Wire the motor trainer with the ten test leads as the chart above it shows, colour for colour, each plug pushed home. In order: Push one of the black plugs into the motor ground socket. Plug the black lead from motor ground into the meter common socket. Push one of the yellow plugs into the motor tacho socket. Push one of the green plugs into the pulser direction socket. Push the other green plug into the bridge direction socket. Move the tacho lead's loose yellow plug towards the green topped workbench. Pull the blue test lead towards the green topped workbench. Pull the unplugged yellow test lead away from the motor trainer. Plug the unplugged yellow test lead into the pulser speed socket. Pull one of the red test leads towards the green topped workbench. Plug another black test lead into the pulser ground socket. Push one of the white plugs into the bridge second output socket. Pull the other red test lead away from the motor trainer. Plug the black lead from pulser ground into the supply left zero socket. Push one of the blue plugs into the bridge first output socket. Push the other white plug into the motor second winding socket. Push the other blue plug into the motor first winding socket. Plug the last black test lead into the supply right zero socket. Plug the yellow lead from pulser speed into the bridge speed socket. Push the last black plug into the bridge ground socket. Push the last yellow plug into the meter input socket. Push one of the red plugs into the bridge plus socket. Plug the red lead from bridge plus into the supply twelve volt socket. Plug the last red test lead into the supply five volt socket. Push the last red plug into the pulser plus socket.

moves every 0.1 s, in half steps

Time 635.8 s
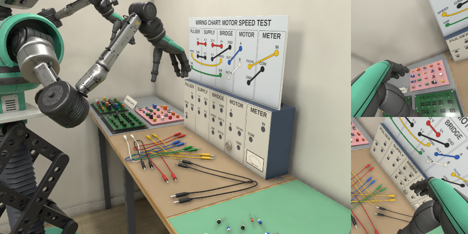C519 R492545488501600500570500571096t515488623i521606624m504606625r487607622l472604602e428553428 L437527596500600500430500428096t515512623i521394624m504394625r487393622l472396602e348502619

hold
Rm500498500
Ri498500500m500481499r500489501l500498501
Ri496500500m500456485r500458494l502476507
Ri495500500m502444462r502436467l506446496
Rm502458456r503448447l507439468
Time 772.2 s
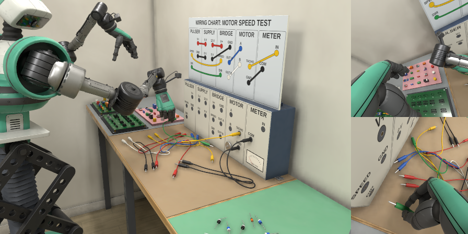C519 R493615584508591540534535413000t515536624i516558625m507545563r490543556l478542551e454570509 L441542590500600500430500428096t515512623i521394624m504394625r487393622l472396602e364540612

hold
hold
R500498500500500500500
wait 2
R500496500
hold
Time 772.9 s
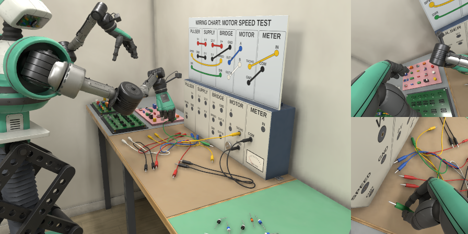C519 R493615584507592539535535413000t515536624i516558625m507545563r490543556l478542551e454570509 L441542590500600500430500428096t515512623i521394624m504394625r487393622l472396602e364540612

R500498500
hold
hold
R516500508500504500500
R531500514501506503500
R538500518501506503500
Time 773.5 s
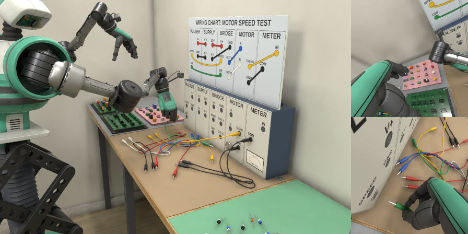C519 R496615586507592539533535412000t515536624i516558625m507545563r490543556l478542551e453568512 L440542590500600500430500428096t515512623i521394624m504394625r487393622l472396602e364540612

R535500516
R527500514
R520498510
R511498504
R503498502
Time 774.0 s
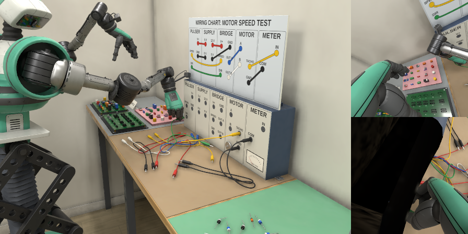C519 R503615589507592539531535412000t515536624i516558625m507545563r490543556l478542551e451563518 L441542590500600500430500428096t515512623i521394624m504394625r487393622l472396602e364540612

hold
hold
hold
hold
R499500502
Rt502507498i501491497
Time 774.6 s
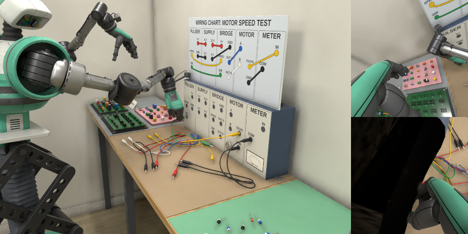C519 R503615589507592539531535412000t515536624i516558625m507545563r490543556l478542551e451563518 L441542590500600500430500428096t515512623i521394624m504394625r487393622l472396602e364540612

R499500502
hold
hold
R502500501
R504498500
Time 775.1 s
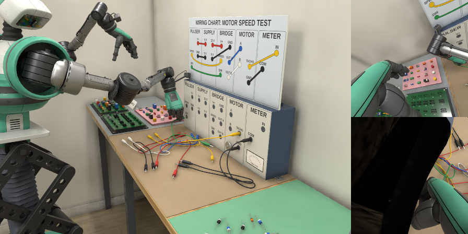C519 R503615589507592539531535412000t515536624i516557625m507545563r490543556l478542551e451563518 L441542590500600500430500428096t515512623i521394624m504394625r487393622l472396602e364540612

R503500502501498494500
R502502501503496488500
R500504500505492484500
R499504502506492485500
R501504503
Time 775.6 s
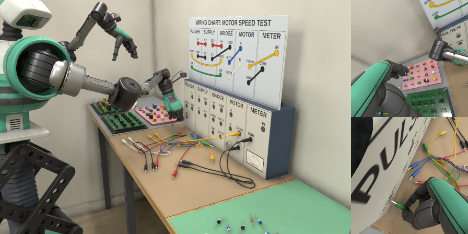C519 R503616589514589543539534415000t515536624i516558625m507545563r490543556l478542551e452567514 L440542590500600500430500428096t515512623i521394624m504394625r487393622l472396602e364540612

hold
hold
hold
Rt502506499i501493498
R503500502t502504499i501494498r500499500
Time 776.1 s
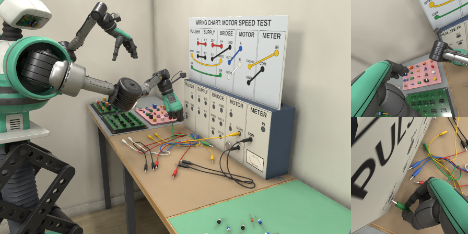C519 R503616590515589543539534415000t515536624i516558625m507545563r490543556l478542551e452567514 L440542590500600500430500428096t515512623i521394624m504394625r487393622l472396602e364540612

R503502502t502503500i501496499m500500502r500499501l501499501
R505502503t501502500i500497499m500499503r500499503l501499502
R507502504m500499504r500499503l501499503
R509500505t501502499i500498499m500499504r500499503l500499503
Rt501502499r500499503
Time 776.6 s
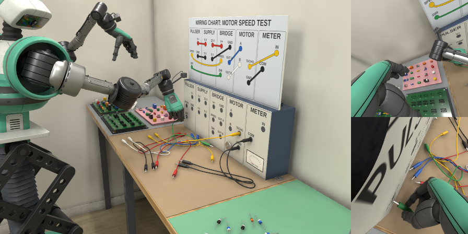C519 R504616590515589543539535415001t515535625i516559625m507543568r490541560l479540554e452567515 L440542590500600500430500428096t515512623i521394624m504394625r487393622l472396602e364540612

Rm500500503l500499502
Rr500499502
Rt500501500i500498500m500500502l501500502
Rt501503499i501495499r500500502
R500498500498500503500t502510497i502488496r500501500l501500500
R500494500496502507500t502512496i502487495m500500497r500501497l500500498
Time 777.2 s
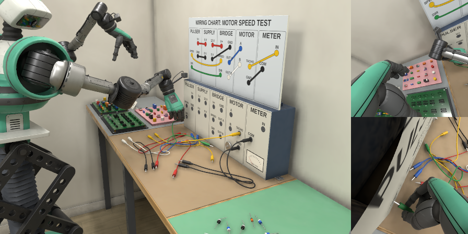C519 R505616590513590542538534414000t515536624i516558625m507543570r490541563l479540557e452566515 L441542590500600500430500428096t515512623i521394624m504394625r487393622l472396602e364540612

R500492500496504507500t502512496r500500497
R503492499496504507500r500500497l500500498
R505492499496502507500m500500497r500500497l500501498
R506492501499502506500t502513496i502487495m500500497l501501498
R508496502t503516495i503484494r500501498l500501498
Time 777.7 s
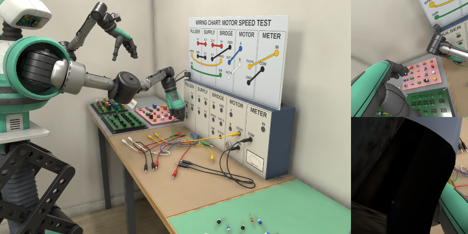C519 R505615590509592539534534412000t514536624i516558625m507544565r490541558l479541553e451563519 L440542590500600500430500428096t515512623i521394624m504394625r487393622l472396602e364540612

R511496504t503519493i503481492m500501498r499501498l500501498
R511498504t504521492i504478491
R511498504t505523491i505475489m500501498r499501499
R506502506t505525489i505473487r500501499
R502502504
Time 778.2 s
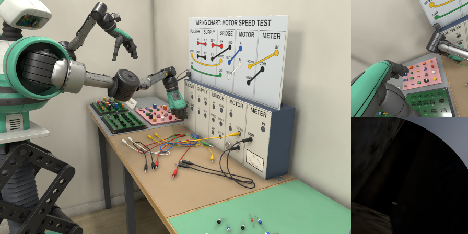C519 R506615591509592539534534412000t513537624i516558625m507545563r490543556l478542551e450561522 L440542590500600500430500428096t515512623i521394624m504394625r487393622l472396602e364540612

Rt506525489
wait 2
Rt503513496i502486495
R500502500501498498500t500499500i500499500
R494502499501494498500i500501500
R489502496501490498500t500498500i500501500
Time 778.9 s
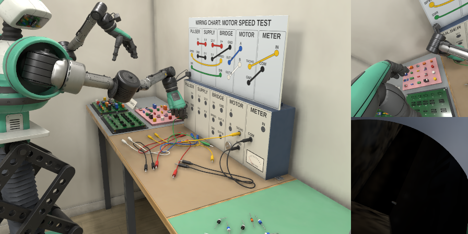C519 R506615590509591540535534413001t514536624i516559626m507545563r490543556l478542551e450562520 L440542590500600500430500428096t515512623i521394624m504394625r487393622l472396602e364540612

R484502492501486498500
R481500489502486497500
R483500490501488498500i500500499
R488500493501492498500
R495500497500494500500
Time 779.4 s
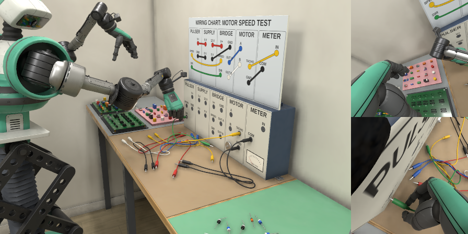C519 R502615589507591541545534417002t514535624i516561625m507545563r490543556l478542551e453567513 L440542590500600500430500428096t515512623i521394624m504394625r487393622l472396602e364540612

hold
Rt500499500m500499504r500500503l501498502
Rt500498500m500498507r500499504l501498503
R498498499t501501501i499500501m499499511r500498510l501498508
Rt501504501i499497501r500498508
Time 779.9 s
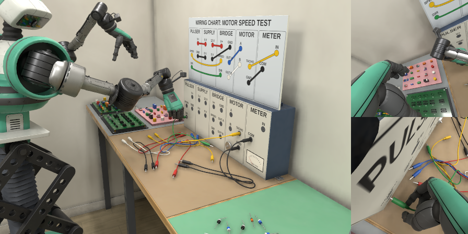C519 R502615588506591541546534418003t514534624i516561625m507543570r490541561l479539555e453567512 L441542590500600500430500428096t515512623i521394624m504394625r487393622l472396602e364540612

R500498500t501504500
Rt500506500i500494500
Rt500506500i501493500
Ri500498499
Rt501505498i502491497
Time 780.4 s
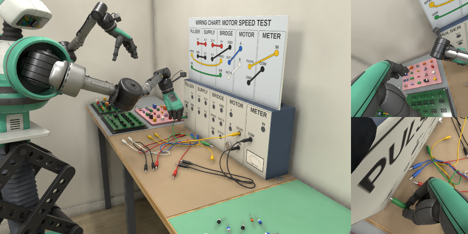C519 R502615588506591541546534418000t515539625i516557627m506543574r490540566l479539560e453567512 L441542590500600500430500428096t515512623i521394624m504394625r487393622l472396602e364540612

Rt502519493i504478492m500500497r500500497l500500498
Rt503528487i506469486
Rt503529486i506468485m500500497r500500497l501500497
Rm500500497r500500497l501501497
Rm500500497r500500497
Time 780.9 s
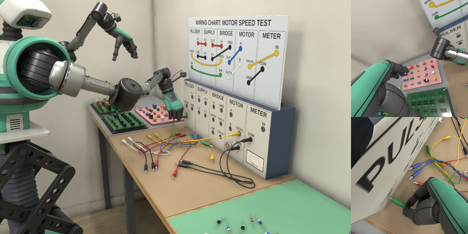C519 R502615588506591541546534418000t515542624i516553626m506543571r490540563l479539556e453567512 L440542590500600500430500428096t515512623i521394624m504394625r487393622l472396602e364540612

R502498501m500500497r500500497l500500498
R505498503m500500497r500500497l500500498
R509496505
R514494508m500500497r500501497l500501498
R516494512501500498500
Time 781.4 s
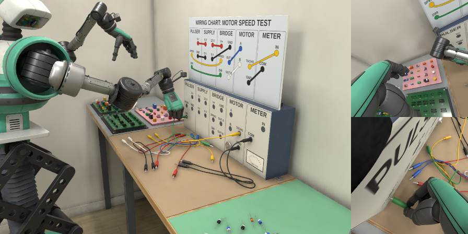C519 R502615589505591541546534418000t514543624i516554626m506544567r490540559l479540553e453566513 L440542590500600500430500428096t515512623i521394624m504394625r487393622l472396602e364540612

R518492513m500500497l500501498
R520490514
R523490516m500501498r500501499l500501499
R523490516
hold
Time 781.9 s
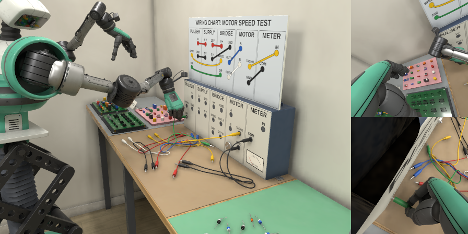C519 R502615590505591540545534417000t511545623i516555626m506544563r490542557l478542551e452565516 L440542589501600500430501428096t515512623i521394624m504394625r487393622l472396602e364540612

R524490514r499501499
hold
hold
hold
hold
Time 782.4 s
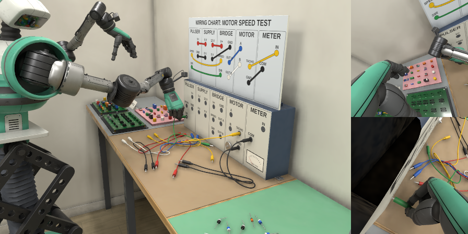C519 R502615590505591540544534417000t511545623i516555627m506545563r490542556l478542551e452565516 L440542589501600500430501428096t515512623i521394624m504394625r487393622l472396602e364540612

R517490510t507522490i506472486m500500501r500500501
R510492503t505508496i503485493m500498503r500500503l500500502e510496487
R507492500t504492500i500501498m500499506r500498508l501497505e512498484
R504492498t503486501i499507499m500499509r500499506l501498504
R500488493t503485502i499508500r500499503l501498506
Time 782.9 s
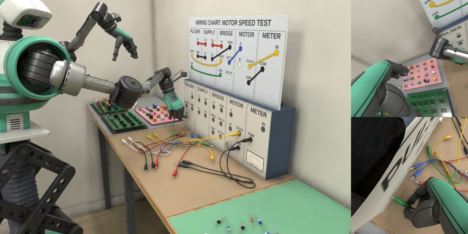C519 R503615590506591541545534418000t515539623i516559626m506543569r490541562l479540555e454566514 L441542590500600500431500428096t515512623i521394624m504394625r487393622l472396602e364540612

R492484490i500506500m500500505r500500502
R486478485t500497501i500504500r500500502
R487474483i500501500r500500502
R488478486i500499500r500500502
R487486490i500498500
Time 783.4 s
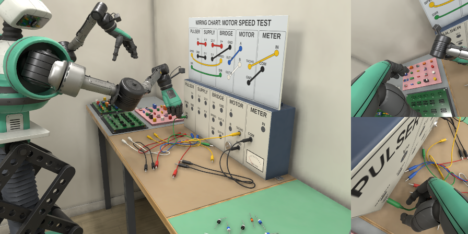C519 R500610586506591542546534418009t515530625i516564625m506543574r490541565l479539559e456566509 L440542590500600500430500428096t515512623i521394624m504394625r487393622l472396602e364540612

R490492497
hold
hold
hold
R510504503t500504499i500497499
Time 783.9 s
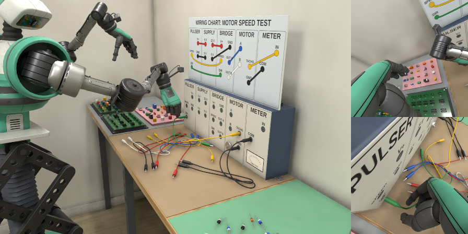C519 R499609586506591541546534418008t515530625i516563625m506543574r490541566l479539559e456567508 L440542590500600500430500428096t515512623i521394624m504394625r487393622l472396602e364540612

R518510506t501509498i501493498m500500499r500500499l500500499
R517518510t500503499i500498499m500501500r500499500l500500501
R512524512t500506498i500495498m500500499r500500499l500500499
R506524510t499496501i499503501m500500501r500500501l500500501
R500520507
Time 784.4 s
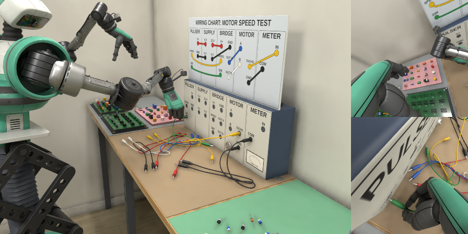C519 R502614588506591541546534418001t515535623i516559624m506543574r490540566l478539559e454566512 L441542590500600500430500428096t515512623i521394624m504394625r487393622l472396602e364540612

Ri499504502
hold
R500500500
hold
Rt500503500i500496500
Rt500505500i501494500
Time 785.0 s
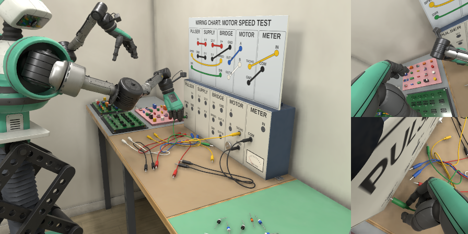C519 R502615589506591541546534418005t515532624i515562626m506543574r490541566l478539560e454567512 L441542590500600500430500428096t515512623i521394624m504394625r487393622l472396602e364540612

Rt500505500i501494500
Rt500505500i501494500
Rt500505500i500499500
Rt500505500
Rt500505498i501492497l501500499
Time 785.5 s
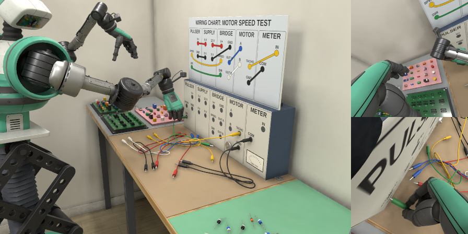C519 R502615588506591541546534418000t515539625i516558626m506543574r490541566l478539560e454567512 L441542590500600500430500428096t515512623i521394624m504394625r487393622l472396602e364540612

Rt501512495i503481493m500500497r500500497l501500498
Rt503520490i505473488l501500497
Rt503525489i505472487m500500497r500500497
Rm500500497r500500497l501500497
Rt503525488i505474486m500500497r500500497
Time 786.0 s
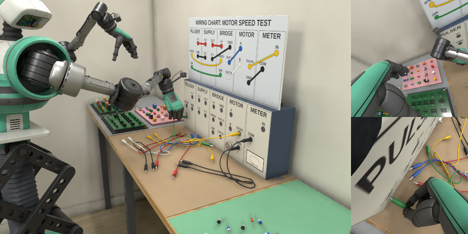C519 R502615588506591541546534418000t515541623i517552625m506543571r490540563l479539557e454567512 L440542590500600500430500428096t515512623i521394624m504394625r487393622l472396602e364540612

R502496501i505473486m500500497l501500498
R505496503m500500497r500500497l500500498
R509494505m500500497l500500498
R511492509
R514490511m500500497r500501498l500501498
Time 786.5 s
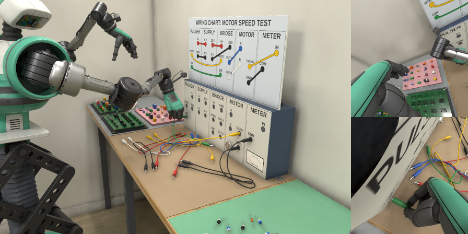C519 R502615589506591541545534418000t513543623i517552625m506544566r490540559l479539553e453566513 L440542590500600500430500428096t515512623i521394624m504394625r487393622l472396602e364540612

R518490513
R521490515
R521488515m500501498r500501499l500501499
R523488516
R523488516
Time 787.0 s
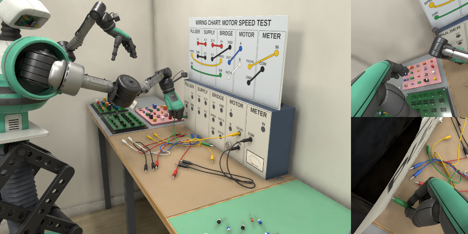C519 R502615589505591540545534417000t512544622i516554626m506544563r490541557l478541552e452565516 L440542589501600500430501428096t515512623i521394624m504394625r487393622l472396602e364540612

Rr499501499l500501499
hold
hold
R515490509t505519492i505473487m500500501l500500501
R510490503t504506497i502487494m500499505r500498502l500500503
R507492500502498497500t503492501i500502498m500499510r500498507l500499505
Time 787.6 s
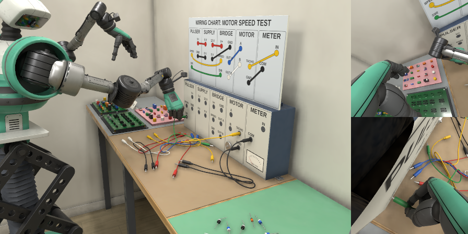C519 R502615590506591541545534417000t512544622i516555626m506544564r490542557l478542552e452566515 L440542590501600500430501428096t515512623i521394624m504394625r487393622l472396602e364540612

R504490498t502486502i499508499m500500507r500498509l501498504
R499486495t502485503i499509500m500500503l501499503
R492484490t501491502i499506500m500500502r500501503l500500503
R486480485t501497501i500503500m500500502r500500502l500500502
R487476483t500501500i500501500l500500502e513498478
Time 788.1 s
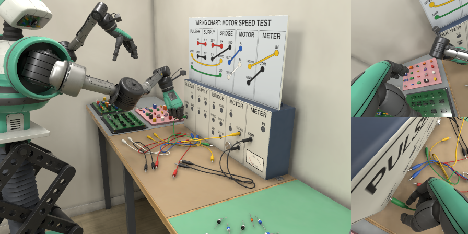C519 R502613588507591541546534418009t515530625i515564625m506544572r490540565l478540557e454567511 L441542590500600500430500428096t515512623i521394624m504394625r487393622l472396602e364540612

R488478486i500499500m500500502
R487484490i500498500
R490492497l501499501
hold
hold
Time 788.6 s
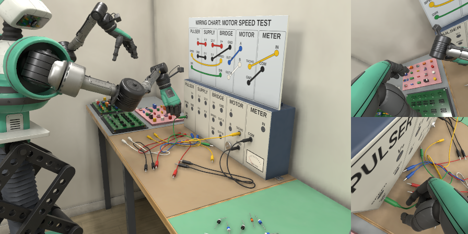C519 R499609586507591541546534418007t515531625i515563625m507544574r490540567l479539559e456566508 L441542590500600500430500428096t515512623i521394624m504394625r487393622l472396602e364540612

R510504503t500501500i500498500
R518510506t500506499i500496499m500500499r500501499
R517518510t500501500i500499500m499500500
R512522512
R504522509
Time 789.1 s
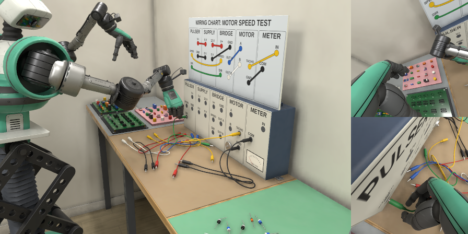C519 R502612587506591541546534418004t515533624i516561625m506544574r490540566l479539559e455566511 L441542590500600500430500428096t515512623i521394624m504394625r487393622l472396602e364540612

R499518506
R498512503
R499504502
hold
hold
Rt500505500i500496500
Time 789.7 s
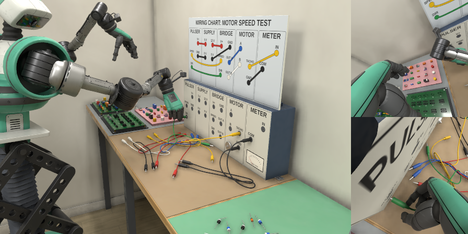C519 R502615589506591541546534418005t515532625i516561625m506544574r490540566l479539559e454567512 L441542590500600500430500428096t515512623i521394624m504394625r487393622l472396602e364540612

hold
Rt500506500i500496500
Rt500505500i501495500
Rt500505500
Ri500497500m501500500
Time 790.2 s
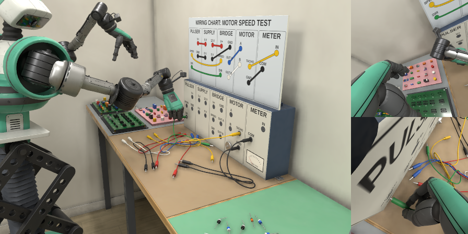C519 R502615588506591541546534418000t515539625i516556626m506544574r490540566l479539559e454567512 L441542590500600500430500428096t515512623i521394624m504394625r487393622l472396602e364540612

R500498500t501509496i501491496m501500499r500500499l500500499
R502498501t502518492i503482492m500500497r500500497l500500497
R503498502t503526488i505474488l501500497
R507496504m500500497r500500497
R510494506t503527488i505473487m500500497r500500497l501501498
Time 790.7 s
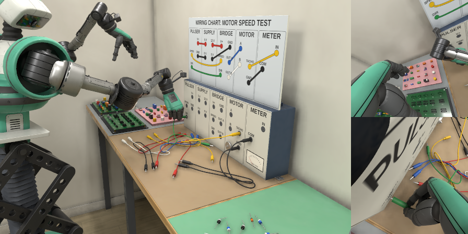C519 R502615589506591541546534418000t514543623i516553625m506544571r490540563l479539556e453566513 L440542590500600500430500428096t515512623i521394624m504394625r487393622l472396602e364540612

R514492508m500500497l501501498
R517492510m500500497r500500497l500500498
R519490511m500500497r500501497l500500498
R522490513
R524490514t506524488i506471485m500500497r500501497l500501498
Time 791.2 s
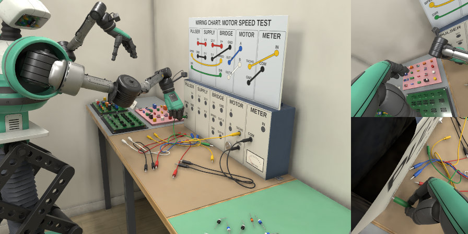C519 R502615590505591540545534417000t512546623i516556626m506544567r490541559l479540553e452565516 L440542590501600500430501428096t515512623i521394624m504394625r487393622l472396602e364540612

R524488514
Rm500500497r500501498
hold
R523490512m500501498r500501499l500501499
hold
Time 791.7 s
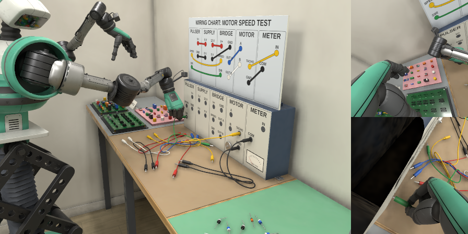C519 R502615590505592540544534417000t512547622i516556626m506544564r490542556l478541552e452564517 L440542589501600500430501428096t515512623i521394624m504394625r487393622l472396602e364540612

R521490508t506520490i505473487m500501500r499501500
R514492504t505506497i503485494m500499505r500498502l501498502
R508492498t503490501i500501498m500497506r500499505l501497505
R505492496t502485502i499506500m500499509r500498509l501498508
R501490494t502484502i499507500
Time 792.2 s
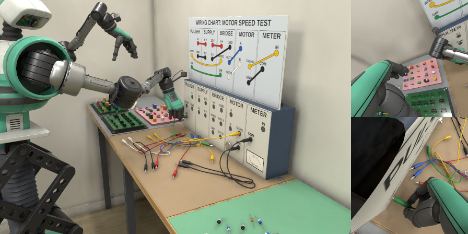C519 R503615590506591541545534417000t514539623i516560626m506543569r490541561l479539556e453566514 L441542590500600500430500428096t515512623i521394624m504394625r487393622l472396602e364540612

R493488491t501491501i500505500m500501505
R487486487i500503499r500500502
R486476485t500501500i500501500
R486474485i500499500
R486480489
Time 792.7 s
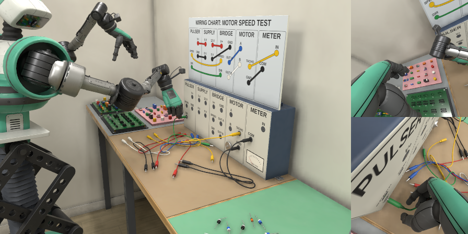C519 R501611587507591541546534418009t515530624i515564625m506544574r490540566l479539559e455567510 L440542590500600500430500428096t515512623i521394624m504394625r487393622l472396602e364540612

R491490492
R495496497
hold
hold
R510504503t500503499i500498499
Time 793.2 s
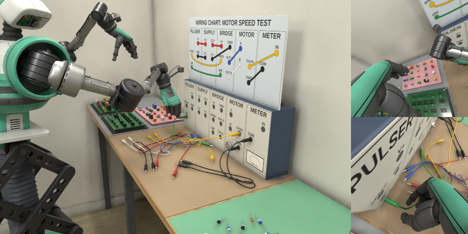C519 R499609586506591541546534418008t515531625i516563625m506544574r490540566l479539559e455567508 L440542590500600500430500428096t515512623i521394624m504394625r487393622l472396602e364540612

R516510508t501508498i501493498m500500498r500500499l500500499
R517518510t500503499i500498499m500499500r500501500l500499500
R512524512t501508498i501493498m500500498r500500498l500500499
R504524509t501513496i502488496m500500497r500500497l500500497
R498518508t502517494i503484494m500500497r500500497l501500497
